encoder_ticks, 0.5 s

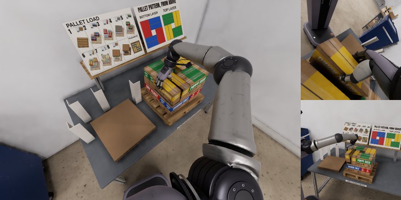R joints 115 44 39 61 -32 -80 -107, 527 -295 300, 3 -20 -98, -26 95 -20, 50, tips 13 7 105, 18 70 105, 3 70 105, -11 70 102. Torso joints 784. Base. Head -23 53. Camera 120 -32 788, 56 -23 -80, -39 -92 0
3357,2548,2494,2741,1681,1138,832,50,13,7,105,18,70,105,3,70,105,-11,70,102,784,0,0,2048,1787,2648

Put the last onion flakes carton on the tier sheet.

3318,2533,2499,2699,1691,1142,807,36,13,18,105,18,64,105,3,67,105,-10,68,102,784,0,0,2048,1787,2648
